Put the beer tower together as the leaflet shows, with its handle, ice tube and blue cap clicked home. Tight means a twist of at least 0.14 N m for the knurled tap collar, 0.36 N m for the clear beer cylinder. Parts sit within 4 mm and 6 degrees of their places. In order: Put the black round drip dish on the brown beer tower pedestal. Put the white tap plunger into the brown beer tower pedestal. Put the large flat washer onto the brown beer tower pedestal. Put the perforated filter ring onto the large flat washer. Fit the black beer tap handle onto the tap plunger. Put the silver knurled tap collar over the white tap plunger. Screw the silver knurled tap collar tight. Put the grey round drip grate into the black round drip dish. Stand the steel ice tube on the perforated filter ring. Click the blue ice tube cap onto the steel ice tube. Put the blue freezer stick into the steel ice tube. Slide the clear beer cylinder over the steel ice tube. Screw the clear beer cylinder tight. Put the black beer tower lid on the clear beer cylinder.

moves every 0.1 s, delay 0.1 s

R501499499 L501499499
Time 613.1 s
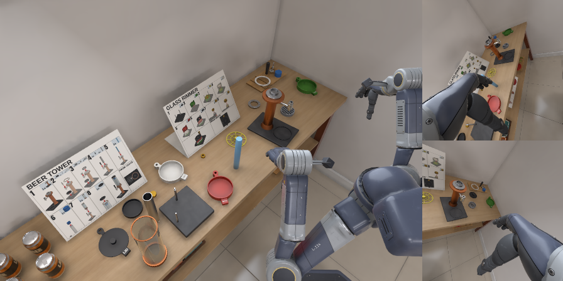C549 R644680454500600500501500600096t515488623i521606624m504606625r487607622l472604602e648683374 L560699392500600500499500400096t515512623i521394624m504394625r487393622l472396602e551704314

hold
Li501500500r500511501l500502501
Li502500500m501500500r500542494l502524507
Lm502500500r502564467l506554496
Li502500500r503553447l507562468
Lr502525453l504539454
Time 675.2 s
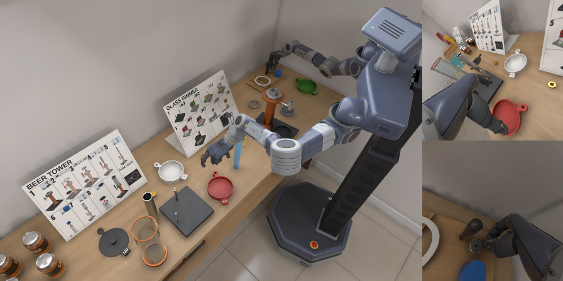C549 R605785668499600500450500586004t515536625i524554626m507557626r490540564l479539558e661727581 L506753444500600500594500534096t515513623i524395625m507394625r490459566l478461559e558671385

Rt501508498i499495499r500500497l500500498
Ri499496499l500500498
hold
Rr500501497l500501498
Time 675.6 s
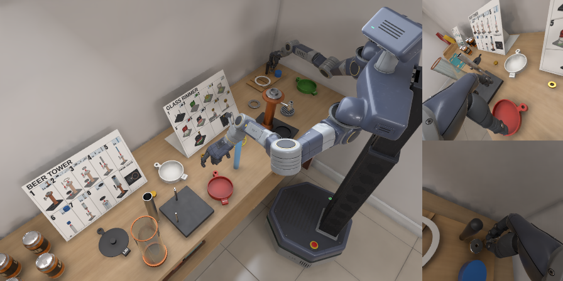C549 R605785668499600500450500586003t515536625i524553626m506556625r490540561l479539555e661727581 L506753444500600500594500534096t515513623i524395625m507394625r490459566l478461559e558671385

hold
R501494499
R501487499
R501481499
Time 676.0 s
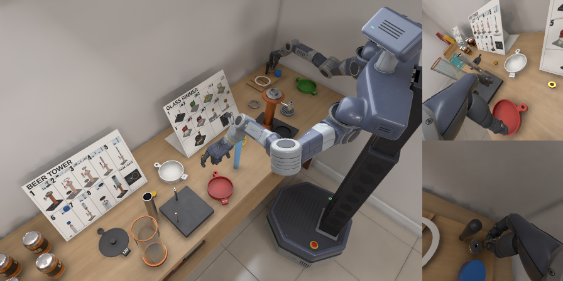C549 R605783668499600500450500586003t515537625i524553625m506556625r490541559l479540553e662727581 L506753444500600500594500534096t515513623i524395625m507394625r490459566l478461559e558671385

R501478499e505494506
R501480499
R500484499
R501491500
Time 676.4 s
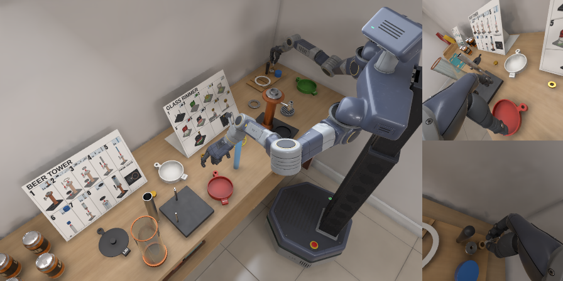C549 R605775668500600500450500586003t515537625i524553625m506556625r490541559l479540553e664726582 L506753444500600500594500534096t515513623i524395625m507394625r490459566l478461559e558671385

R501496500
hold
Rt500507498m500495498r499501499l500501499
hold
hold
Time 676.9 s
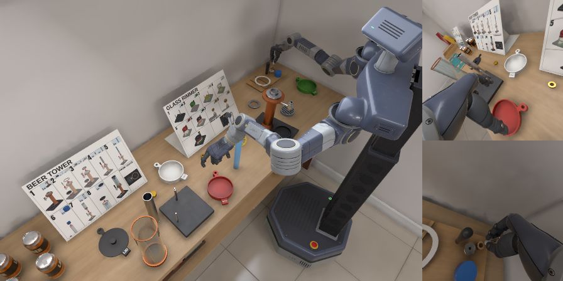C549 R605774668499600500450500586003t515537625i524553625m506556625r490541559l479540553e664725582 L506753444500600500594500534096t515513623i524395625m507394625r490459566l478461559e558671385

hold
hold
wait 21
R502491497500498500500
R504483493500495500500
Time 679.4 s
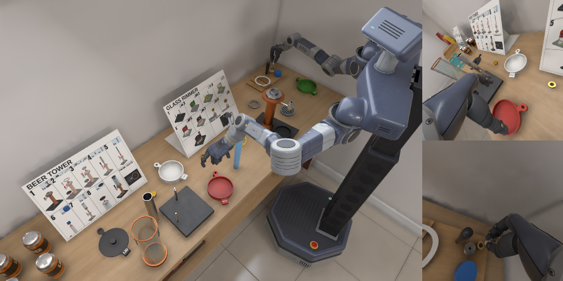C549 R605774668499600500450500586003t515536625i524552625m506556625r490542558l478541553e664725582 L506753444500600500594500534096t515513623i524395625m507394625r490459566l478461559e558671385

R506480487500491500500t499507498
R508481480499487500500
R509483474499484500500
R509485468500482500500
